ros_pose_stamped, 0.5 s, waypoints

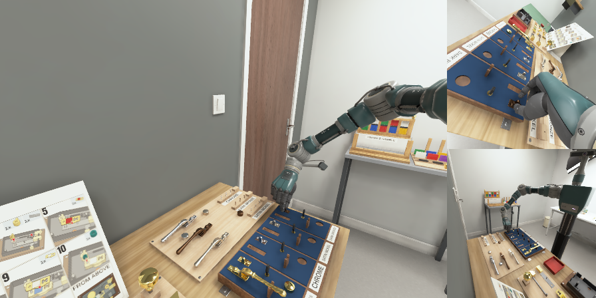R 412 -393 41, 1 7 -100, 24 97 7, 6, tips 15 32 125, 15 62 126, 6 43 73, -10 41 65, -21 39 60. Base. Camera 302 313 484, 45 -84 -30, -88 -48 1
pose: {position: {x: 0.4119, y: -0.3931, z: 0.0412}, orientation: {x: -0.119, y: -0.992, z: -0.034, w: 0.001}}
gripper: {position: 0.0062}
thumb: {thumb_x: 0.0148, thumb_y: 0.0317, thumb_z: 0.1245}
index: {index_x: 0.0152, index_y: 0.0625, index_z: 0.1255}
middle: {middle_x: 0.0065, middle_y: 0.0434, middle_z: 0.0734}
ring: {ring_x: -0.0101, ring_y: 0.0414, ring_z: 0.0649}
little: {little_x: -0.0213, little_y: 0.0387, little_z: 0.0595}
base: {forward: 0.0000, left: 0.0000, turn_left: 0.000}

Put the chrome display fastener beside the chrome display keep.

pose: {position: {x: 0.4113, y: -0.3935, z: 0.1512}, orientation: {x: -0.119, y: -0.992, z: -0.034, w: 0.001}}
gripper: {position: 0.0064}
thumb: {thumb_x: 0.0148, thumb_y: 0.0319, thumb_z: 0.1245}
index: {index_x: 0.0151, index_y: 0.0627, index_z: 0.1254}
middle: {middle_x: 0.0064, middle_y: 0.0436, middle_z: 0.0731}
ring: {ring_x: -0.0100, ring_y: 0.0402, ring_z: 0.0661}
little: {little_x: -0.0211, little_y: 0.0388, little_z: 0.0596}
